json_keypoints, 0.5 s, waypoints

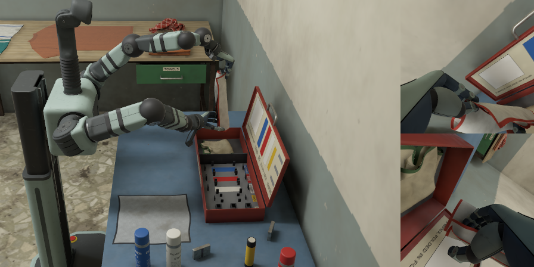R 631 78 144, 95 0 -32, 0 100 1, 44, tips 13 11 104, 17 67 105, 3 67 105, -11 68 102. L 643 110 355, 4 1 -100, -94 -34 -4, 0, tips 10 -31 105, 19 -37 104, 3 -41 107, -11 -38 102. Base. Camera 382 -1614 1132, 8 85 -52, 100 -8 3
{"right": {"points": [517.2, 78.5, 182.2, 630.8, 46.6, 143.3, 631.0, 110.3, 143.9], "thumb": [12.5, 11.1, 104.3], "index": [17.5, 67.3, 105.2], "middle": [3.1, 67.4, 105.0], "ring": [-10.9, 67.8, 102.4]}, "left": {"points": [638.7, 108.2, 475.1, 633.7, 106.1, 354.8, 652.4, 112.9, 355.6], "thumb": [9.5, -31.2, 105.3], "index": [18.6, -37.4, 103.9], "middle": [2.9, -40.8, 107.0], "ring": [-10.7, -38.4, 102.5]}, "base": [0.0, 0.0, 0.000]}

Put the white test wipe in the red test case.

{"right": {"points": [523.8, 77.6, 182.5, 637.4, 45.6, 144.0, 637.6, 109.6, 144.5], "thumb": [12.2, 10.8, 104.4], "index": [17.5, 67.5, 105.6], "middle": [3.1, 67.6, 105.0], "ring": [-10.9, 67.6, 102.4]}, "left": {"points": [638.7, 108.1, 475.0, 633.6, 106.0, 354.7, 652.4, 112.8, 355.5], "thumb": [13.8, -47.2, 100.0], "index": [16.9, -31.6, 102.0], "middle": [3.8, -34.1, 103.7], "ring": [-10.6, -38.4, 102.4]}, "base": [-0.2, 0.1, 0.000]}
